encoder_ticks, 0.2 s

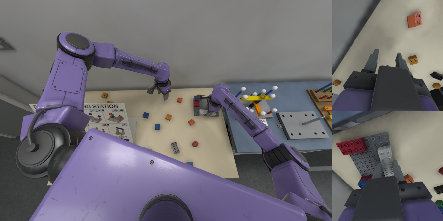R joints 46 24 114 80 -97 -103 155, 514 -107 45, 0 0 -100, -96 -29 0, 31. L joints 95 35 51 91 -68 -64 36, 509 189 81, 0 0 -100, -57 -82 0, 50. Torso joints 823. Base. Head 20 64. Camera 108 21 758, 41 15 -90, 34 -94 0
2576,2326,3342,2962,949,871,3808,31,3132,2441,2632,3085,1269,1325,2462,50,823,0,0,2048,2277,2779

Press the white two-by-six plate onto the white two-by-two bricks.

2572,2321,3337,2947,936,890,3795,21,3131,2441,2632,3085,1269,1325,2462,50,823,0,0,2048,2276,2779
